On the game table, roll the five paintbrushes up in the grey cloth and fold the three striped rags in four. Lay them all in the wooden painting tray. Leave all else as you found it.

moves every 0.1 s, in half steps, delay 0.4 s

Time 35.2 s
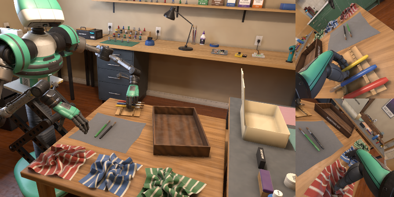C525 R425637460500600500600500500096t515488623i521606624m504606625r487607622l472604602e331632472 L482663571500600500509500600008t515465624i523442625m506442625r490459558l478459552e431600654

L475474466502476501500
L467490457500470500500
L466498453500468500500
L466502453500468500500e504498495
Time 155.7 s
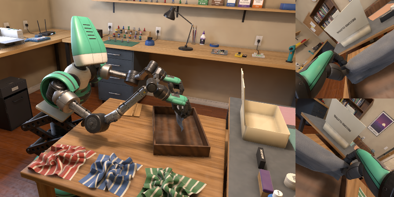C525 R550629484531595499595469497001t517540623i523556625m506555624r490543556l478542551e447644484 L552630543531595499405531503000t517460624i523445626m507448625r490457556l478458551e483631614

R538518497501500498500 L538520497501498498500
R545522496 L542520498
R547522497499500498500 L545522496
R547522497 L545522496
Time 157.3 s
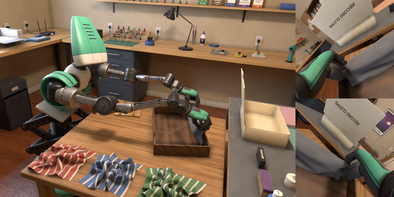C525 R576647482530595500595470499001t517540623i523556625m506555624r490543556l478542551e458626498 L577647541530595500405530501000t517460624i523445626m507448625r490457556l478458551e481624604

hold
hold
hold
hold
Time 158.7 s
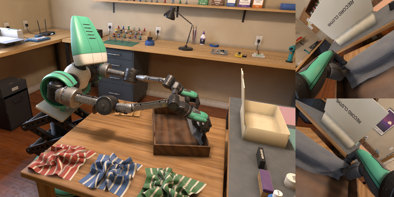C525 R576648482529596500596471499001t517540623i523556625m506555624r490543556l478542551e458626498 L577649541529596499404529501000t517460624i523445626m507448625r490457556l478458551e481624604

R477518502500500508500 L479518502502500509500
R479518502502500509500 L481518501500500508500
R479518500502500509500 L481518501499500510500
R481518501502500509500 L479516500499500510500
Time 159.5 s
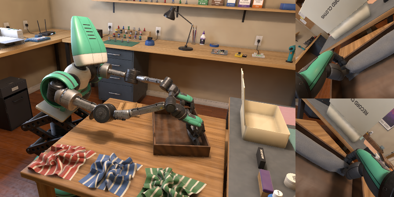C525 R567656482518598500598482499001t517540623i523556625m506555624r490543556l478542551e455636494 L568656542518598500402518501000t517461624i523445626m507448625r490457556l478458551e483627609

R485512500500500506500 L487512502500500506500
R492508500 L492508500
hold
hold
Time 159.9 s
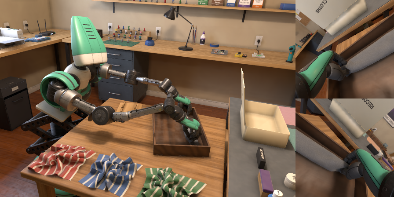C525 R563660483512599500599488499001t517540623i523556625m506555624r490543556l478542551e454638494 L564661541512599500401512502000t517461624i523445626m507448625r490457556l478458551e483629610

hold
hold
hold
hold
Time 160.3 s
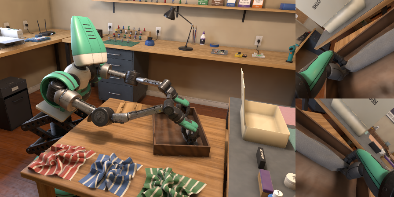C525 R562662482509600500600491498001t517540623i523556625m506555624r490543556l478542551e453639493 L562663542509600500400509502000t517461624i523445626m507448625r490457556l478458551e483630610

L498496499
hold
hold
hold
hold
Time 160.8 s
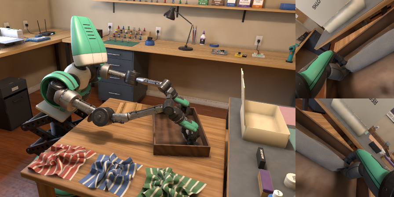C525 R562662482509600500600491499001t517540623i523556625m506555624r490543556l478542551e454639493 L562663542509600500400509502000t517461624i523445626m507448625r490457556l478458551e483630610

R502498501499500502500 L504500501499500502500
R508500500501500504500 L508500500501500504500
R511500499501500504500 L510500501501500504500
R511500499499500504500 L510502501501500504500
R511500499499500504500 L510502501501500504500
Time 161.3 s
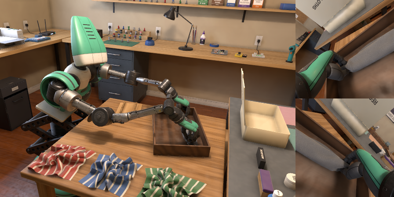C525 R562662482509600500600491499001t517540623i523556625m506555624r490543556l478542551e454639493 L562662541509600500400509502000t517461624i523445626m507448625r490457556l478458551e483630610

R508500500499500504500 L510500501499500504500e498484485
R506500502 L506498500e500486492
R502500501499500502500
hold
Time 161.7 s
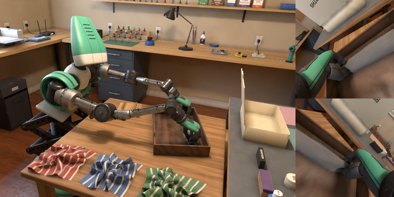C525 R563662482506600500600494499001t517540623i523556625m506555624r490543556l478542551e456634496 L564663542506600500400506502000t517461624i523445626m507448625r490457556l478458551e482628607

L500500500
hold
hold
hold
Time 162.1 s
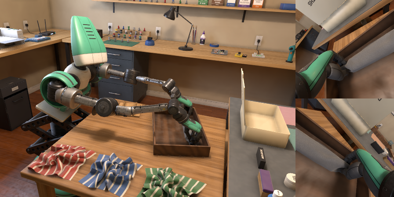C525 R565663482504600500600496499001t517540623i523556625m506555624r490543556l478542551e458628498 L565663542504600500400504502000t517461624i523445626m507448625r490457556l478458551e481626605

Rt501519492i498489496m499492496r500500501 Lt501479491i498513495m498508495
Rt499504498i500501499m500503499r500499502l501499503 Lt499495497i500500498m499496499r500502502l501502502
Rt498485501i500516500m500517501r500498506l501498507 Lt498515501i500484500m500483501r500502507l501503504
Rt498476501i500517500m501522501r500497507l500498505 Lt498524501i501479500m501477501r500501506l501502507
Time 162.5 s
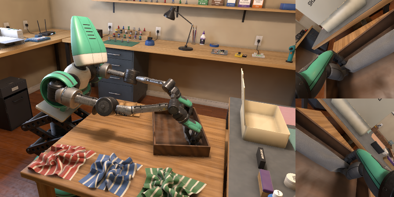C525 R565663483503600500600497499001t517539623i523556625m506555624r490543556l478542551e458628498 L566663541504600500400504502000t517461624i523445626m507448625r490457556l478458551e481626605

Rt499476501i500519500m500519501r500499507 Lt499526502i499479500m500479501r500501504
Rt500487500m500509500l500500502 Lt500513500i499489499m500489499r500500502l500500504
Rt500496500i500505500m500505500r500500502 Li499496500m500497500r500500502
Rm500503500r500500501 Lr500500502
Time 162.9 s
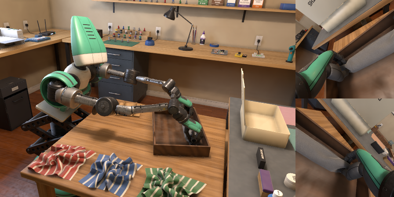C525 R565663482503600500600497499016t516534623i524564625m506565624r490541560l479540555e458628498 L566663541504600500400504502014t516466624i524437626m506437625r490459560l479460554e481626605

Rm500503500l500500501 Lr500500502
Lr500500502
hold
Rl501500501
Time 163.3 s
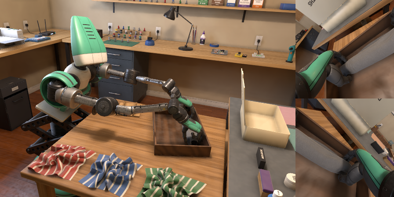C525 R565663482503600500600497499047t515516624i524578625m506577625r490540565l478540558e458628498 L566663541504600500400504502047t515484624i524422625m506422625r490460563l478461559e481626605

Rm500500501
Rm500499501l501499501
Rm500498500
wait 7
R498490499t500497500i500504500m500503500 L498488501t500503501i500497500m500496500
R498478499 L498478501t500503501
R496462499501500498500 L496464501t500502500e503474503
R494452500 L494456500e503462505
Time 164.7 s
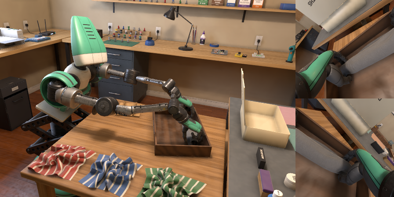C525 R565663483503600500600497499047t515516624i524578625m506578625r490540566l479539560e458628498 L566663541504600500400504502047t515485624i524422626m506422626r490460566l478461559e481626605

R489444501501500498500 L491444502501500498500e504460509
R483438501499500498500 L484438499501500496500e504468514
R473442500499502496500 L473438498501502496500
R463446500 L465444500501502496500
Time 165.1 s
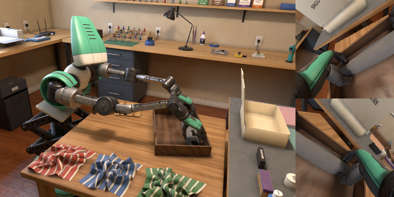C525 R565659482504600500600496499053t515513624i524581625m506581625r490540566l479539560e458627498 L565659541504600500400504502053t515487625i524419626m506419626r490460566l478461559e482623605

R454452499501504496500 L458448500499504496500
R448454499501504496500 L456452500499504496500
R446458499501504496500 L454456499499504496500
R446460499501504496500 L454460499499504496500
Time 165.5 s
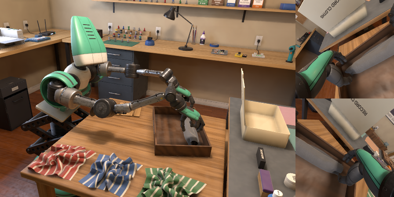C525 R560646482507600500600493498053t515513624i524581625m506581625r490540566l479539560e456628494 L561646541506600500400506502053t515487624i524419626m506419626r490460566l478461559e483617609

R446462499499504496500 L456464500501504496500
R448462499499504496500 L458464500501504496500
R452464501501504496500 L461466497499504496500
R457468498501504496500 L467470499499504498500e500484515
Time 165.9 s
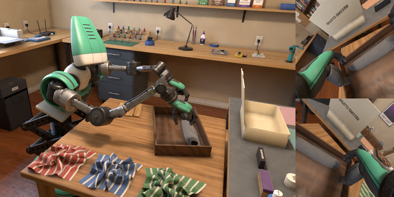C525 R550636482510599499599490495053t515513624i524581625m506581625r490540566l479539560e452636488 L552636541511599499401511505053t515487624i524419626m506419626r490460566l478461559e484615615

R465472500 L471476500501504498500
R471478500501502498500 L475478499
R477484500 L481484501501502498500
R484488499 L487488500
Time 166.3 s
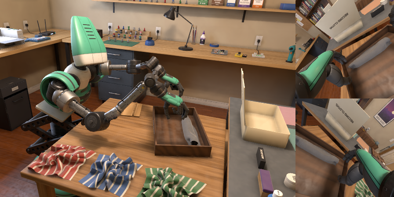C525 R539629482514599499599486492053t515513624i524581625m506581625r490540566l479539560e448641484 L544629541514599499401514508053t515487624i524419626m506419626r490460566l478461559e485613619

R490492499 L494494500
R496496501
hold
hold
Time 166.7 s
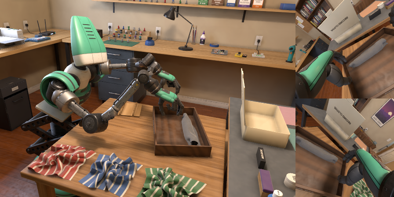C525 R534625482516599499598484490053t515513624i524581625m506581625r490540566l479539560e446642481 L539625541516599499402516510053t515487624i524419626m506419626r490460566l478461559e485611621

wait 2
R500500500
R500502500e491496495 L500502500e498496501
Re487492496 Le495490503
Re483488501 Le493486504
Re482486505 Le490484505
